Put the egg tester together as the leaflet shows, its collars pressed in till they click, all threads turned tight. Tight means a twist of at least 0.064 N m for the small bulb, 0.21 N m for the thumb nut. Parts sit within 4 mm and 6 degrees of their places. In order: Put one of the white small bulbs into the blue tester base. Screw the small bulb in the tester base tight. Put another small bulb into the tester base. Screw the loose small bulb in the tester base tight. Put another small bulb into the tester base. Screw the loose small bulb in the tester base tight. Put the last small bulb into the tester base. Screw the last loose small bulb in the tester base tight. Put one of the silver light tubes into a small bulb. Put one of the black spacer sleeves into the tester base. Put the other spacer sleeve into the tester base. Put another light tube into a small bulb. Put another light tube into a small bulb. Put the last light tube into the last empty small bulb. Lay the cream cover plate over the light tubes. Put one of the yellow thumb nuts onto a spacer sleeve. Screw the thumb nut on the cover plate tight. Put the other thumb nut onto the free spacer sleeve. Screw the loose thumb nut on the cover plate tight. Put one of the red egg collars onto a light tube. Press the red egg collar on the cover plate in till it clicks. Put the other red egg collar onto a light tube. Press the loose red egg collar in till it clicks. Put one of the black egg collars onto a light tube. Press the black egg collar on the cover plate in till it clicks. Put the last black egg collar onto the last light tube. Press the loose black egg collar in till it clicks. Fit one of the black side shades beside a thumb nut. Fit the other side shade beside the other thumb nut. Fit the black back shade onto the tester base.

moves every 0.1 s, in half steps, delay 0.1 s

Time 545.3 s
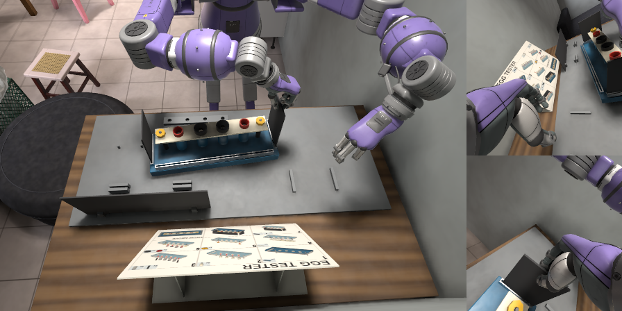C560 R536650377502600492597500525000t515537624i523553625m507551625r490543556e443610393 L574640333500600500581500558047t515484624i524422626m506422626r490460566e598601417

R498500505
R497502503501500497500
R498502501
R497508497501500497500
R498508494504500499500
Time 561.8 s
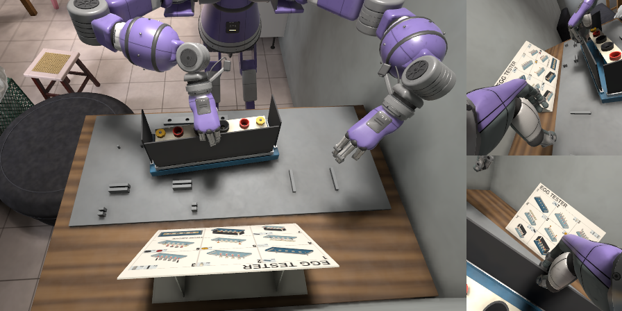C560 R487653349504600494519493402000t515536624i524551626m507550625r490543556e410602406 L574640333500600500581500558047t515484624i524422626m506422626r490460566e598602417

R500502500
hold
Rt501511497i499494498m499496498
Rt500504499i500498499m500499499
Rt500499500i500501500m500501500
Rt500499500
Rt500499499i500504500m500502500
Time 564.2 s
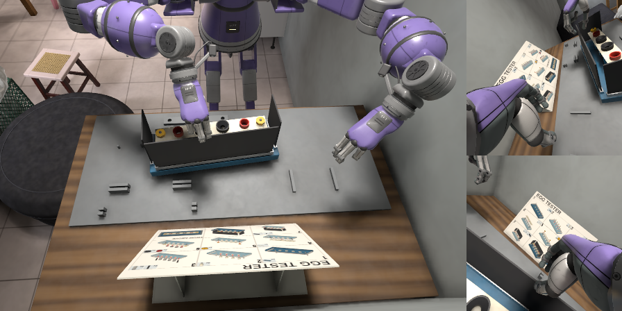C560 R481642349504600494526493404025t515527624i523567625m506567625r490541565e403598412 L574640333500600500581500558047t515484624i524422626m506422626r490460566e598602417

R387494489501468502500t500488500i500511500m500512500e445512559 Le500502500
R390494490501468504500
R390494490501468504500
R387496489501466504500
R387494489501466504500
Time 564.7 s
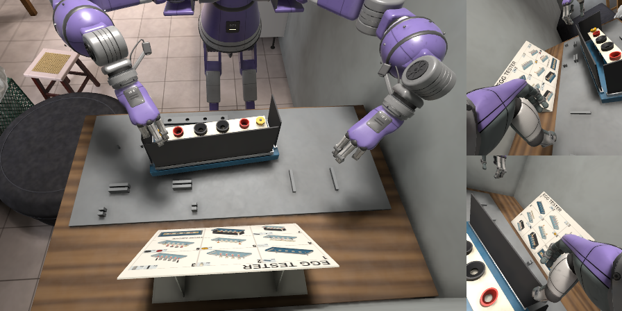C560 R448639346504600497555496417049t515515624i523579625m506579625r490541565e389602426 L574640333500600500581500558047t515484624i524422626m506422626r490460566e598602417

R390494490501466504500
R388494491501466504500e500498496
R393496489501468504500
R395494488501470504500
R405496491501472504500
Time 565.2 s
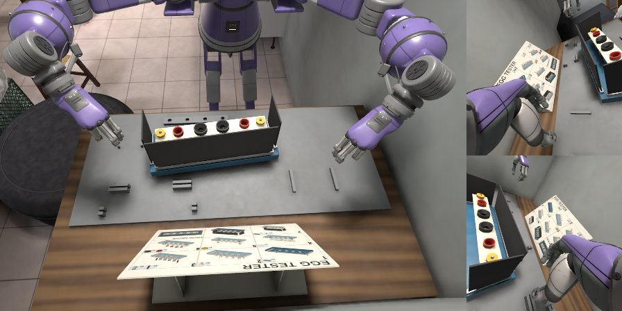C560 R421638343502600499576498435050t515514624i523579625m506580625r490541565e388604428 L574640333500600500581500558047t515484624i524422626m506422626r490460566e598602417

R423498493501476504500
R449512495501484504500
R473524497500492504500
R489520498
R496508500501500502500
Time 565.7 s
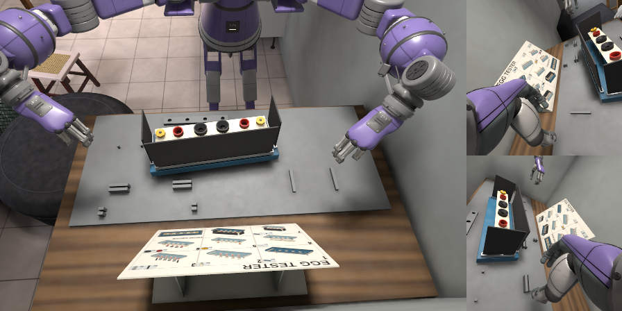C560 R400639342501600500588499452050t515514624i523579625m506580625r490541565e394604419 L574640333501600500581500558047t515484624i524422626m506422626r490460566e598602417

hold
hold
R526500512500486500500
R550498524500470500500
R566498535500460500500e490496512
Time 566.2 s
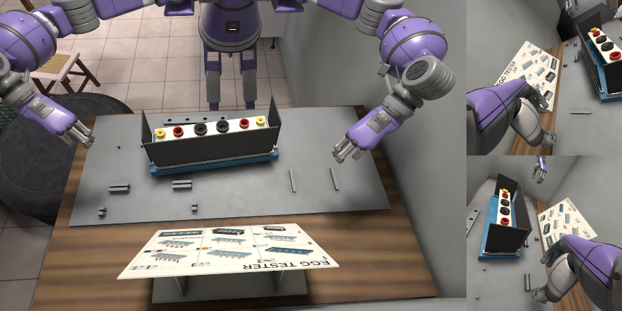C560 R402641342500600500590500456050t515514624i523579625m506580625r490541565e394605420 L574640333500600500581500558047t515484624i524422626m506422626r490460566e598602417

R577498540500454500500e494498507
R584498543500450500500e498504501
R584498541502450499500e505506496
R579504539502452499500e508502488
R568514534501458497500e507504491
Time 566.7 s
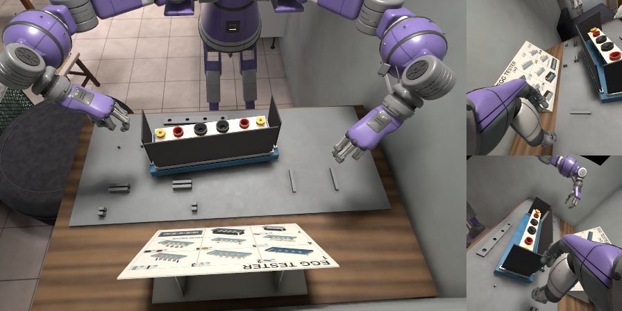C560 R422640353499600500600501496050t515514624i523579625m506580625r490541565e393605421 L574640333500600500581500558047t515484624i524422626m506422626r490460566e598602417

R543530524501474497500
R519546510502490499500
R505546502
R502538499
R500520500
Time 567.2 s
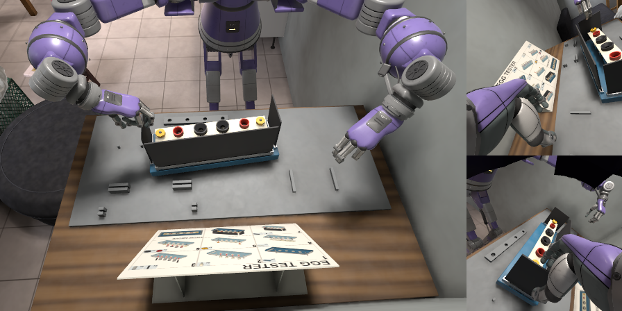C560 R432648358499600501599500517050t515514624i523579625m506580625r490541565e393608420 L574640333500600500581500558047t515484624i524422626m506422626r490460566e598602417

hold
hold
R494500500
R489502498
R489502498
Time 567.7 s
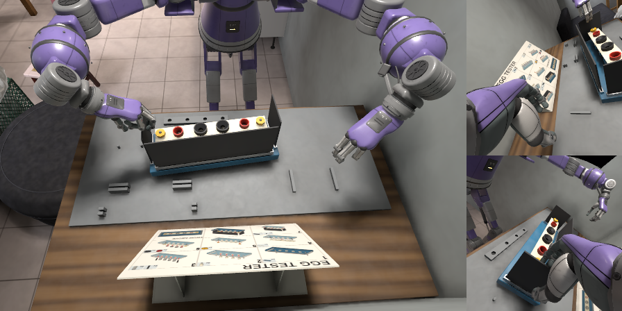C560 R432651358500600501599500517050t515514624i523579625m506580625r490541565e393609420 L574640333500600500581500558047t515484624i524422626m506422626r490460566e598602417

R491500499
R493498498
R493500498
R495500498
R496500500
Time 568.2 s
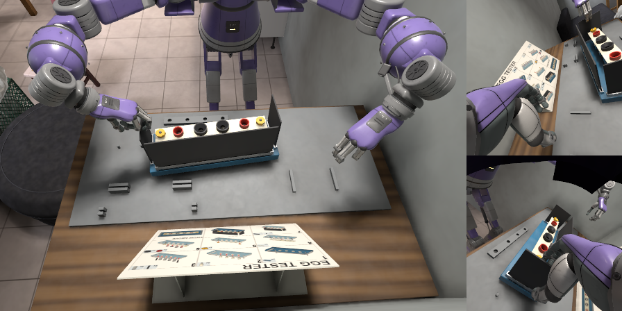C560 R429651357500600501599500517050t515514624i523579625m506580625r490541565e393609420 L574640333500600500581500558047t515484624i524422626m506422626r490460566e598602417

R497500499
hold
R500500500
hold
hold
R504494500
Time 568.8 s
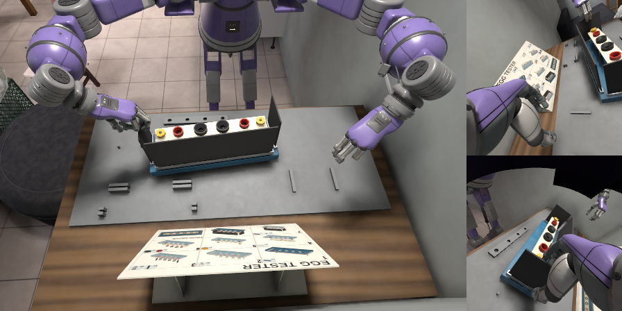C560 R428651357500600501599500517050t515514624i523579625m506580625r490541565e393609420 L574640333500600500581500558047t515484624i524422626m506422626r490460566e598602417

R510488503
R510468503
R504452499
R492444495500506500500
R478446487500516500500e502474499
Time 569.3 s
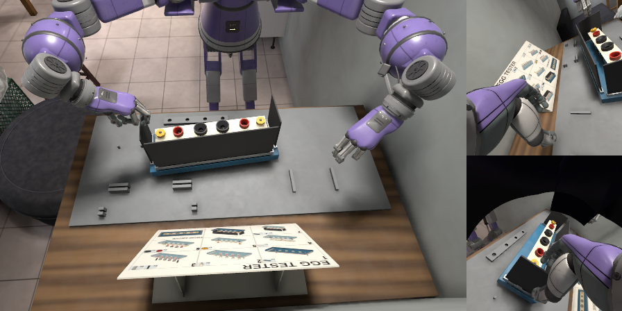C560 R430645357500600500599500517050t515514624i523579625m506580625r490541565e393607420 L574640333500600500581500558047t515484624i524422626m506422626r490460566e598602417

R455468476500530500500e496478508
R434488467500542500500
R423498460497546499500
R421500459498548501500
R430500462498544501500
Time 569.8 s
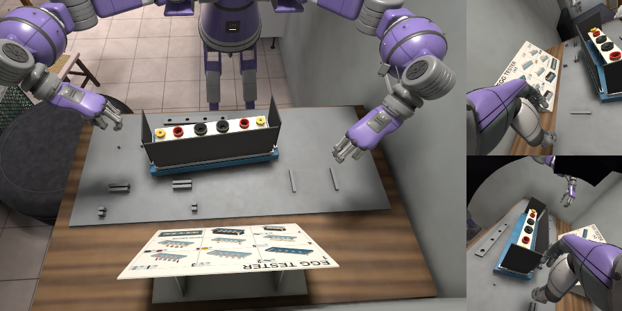C560 R416637350500600500599500487050t515514624i523579625m506580625r490541565e393604421 L574640333500600500581500558047t515484624i524422626m506422626r490460566e598602417

R436500466498540501500
R446502471500534500500
R460502479501526502500
R478500487499514503500
hold
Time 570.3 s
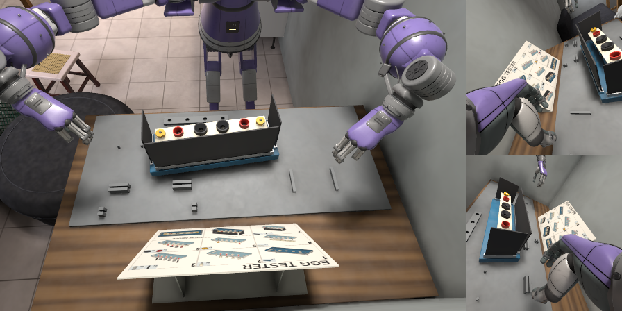C560 R400637342500600500588500453050t515514624i523579625m506580625r490541565e394603419 L574640333500600500581500558047t515484624i524422626m506422626r490460566e598602417

hold
R500500500500500500500
hold
hold
R526502512500486500500
R550504526500472500500
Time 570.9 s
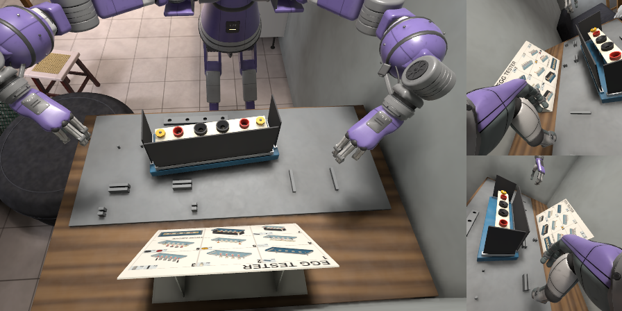C560 R399637342500600500588500452050t515514624i523579625m506580625r490541565e395603419 L574640333500600500581500558047t515484624i524422626m506422626r490460566e598602417

R568506534500460500500e489502511
R577506540500454500500
R584506541502450499500
R581508540502452499500
R579512539502452499500
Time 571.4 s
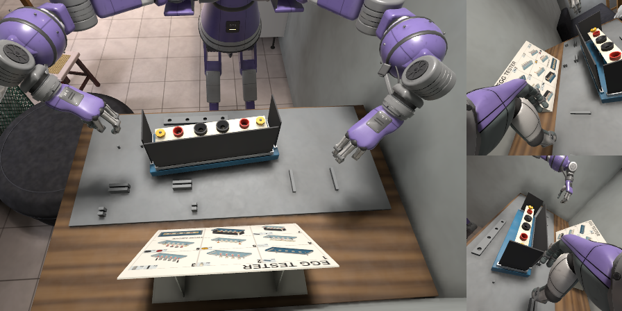C560 R417639350499600500599501486050t515514624i523579625m506580625r490541565e392604421 L574640333500600500581500558047t515484624i524422626m506422626r490460566e598602417

R568520534502456499500
R544534522502472499500e505508492
R521548509e499512503
R505548502
R498536501
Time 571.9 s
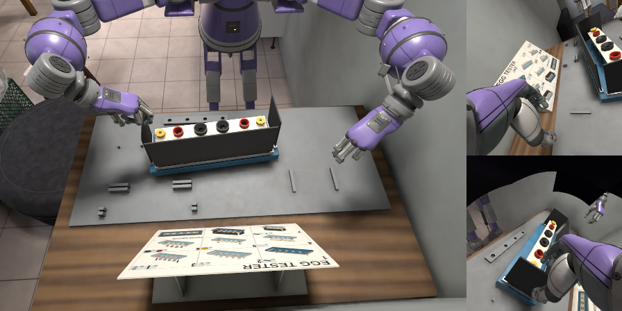C560 R432646358499600501599501517050t515514624i523579625m506580625r490541565e394607420 L574640333500600500581500558047t515484624i524422626m506422626r490460566e598602417

R494522500
R490506497
R489500498
R491500499
R491500499
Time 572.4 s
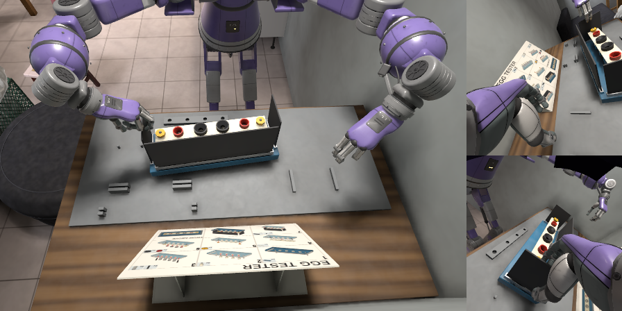C560 R430651357499600501599500517050t515514624i523579625m506580625r490541565e393609420 L574640333500600500581500558047t515484624i524422626m506422626r490460566e598602417

R491500499
R493500498
R493500498
R495500498
R495500498
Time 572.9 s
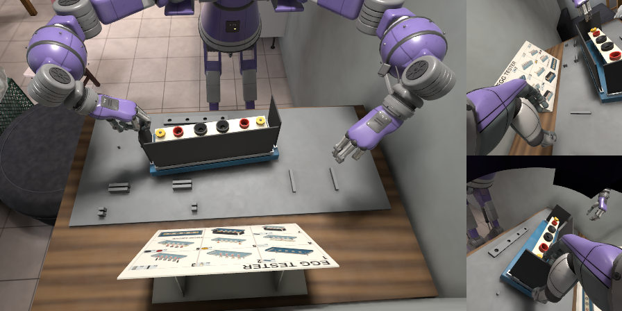C560 R428651357499600501599500517050t515514624i523579625m506580625r490541565e393609420 L574640333500600500581500558047t515484624i524422626m506422626r490460566e598602417

hold
hold
hold
R498500501
hold
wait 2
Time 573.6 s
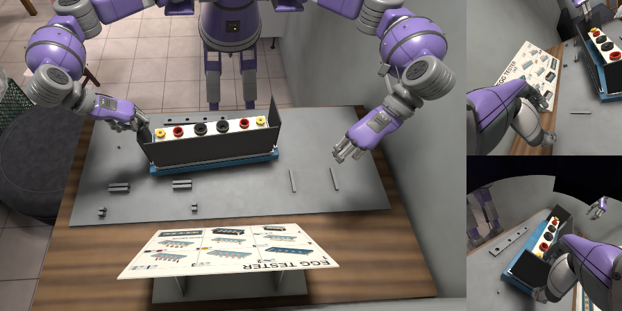C560 R427651357499600501599500517050t515514624i523579625m506580625r490541565e393609420 L574640333500600500581500558047t515484624i524422626m506422626r490460566e598602417

hold
R504498500
R509494501
R511488502
R509470501
R502452499
R492444495500506500500
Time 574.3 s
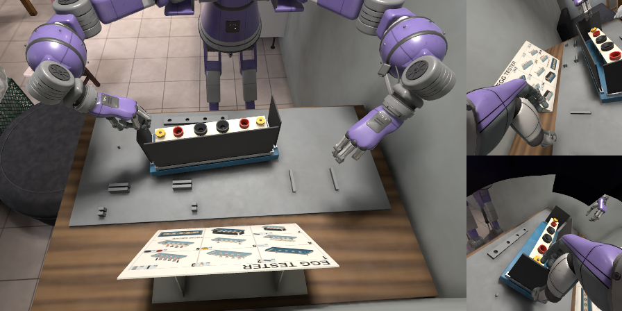C560 R429648357499600501599501517050t515514624i523579625m506580625r490541565e393608420 L574640333500600500581500558047t515484624i524422626m506422626r490460566e598602417

R479448489500514500500
R457466477499530498500e495480508
R438486466500542500500
R426498462500548500500
R426500462498548501500
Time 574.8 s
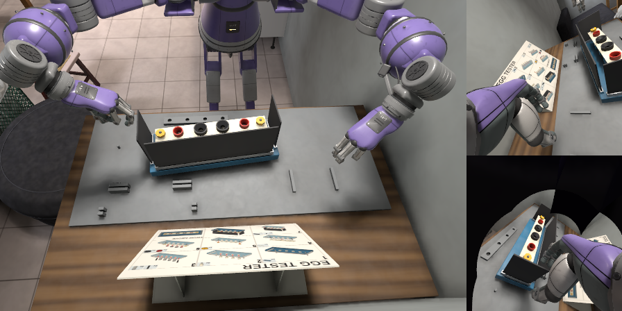C560 R420637352500600501600500496050t515514624i523579625m506580625r490541565e393604420 L574640333500600500581500558047t515484624i524422626m506422626r490460566e598602416

R427500463498546501500
R436500466498540501500
R448500470498534501500
R460502479501526502500
R476500488501516502500
